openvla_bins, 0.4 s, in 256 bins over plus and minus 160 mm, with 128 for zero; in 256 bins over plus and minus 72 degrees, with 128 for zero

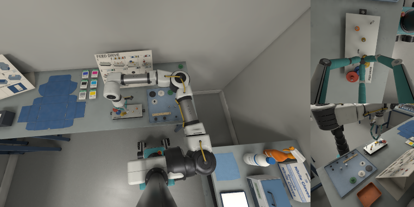R -224 41 929, 1 36 93, -34 88 -34, 10, tips 0 -11 199, 11 6 199, -10 5 199. Base. Camera 1790, 0 -36 -93

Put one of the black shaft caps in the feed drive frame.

94 136 147 128 128 128 0 128 128 128 128 128 128 128 128 128 128 128 128
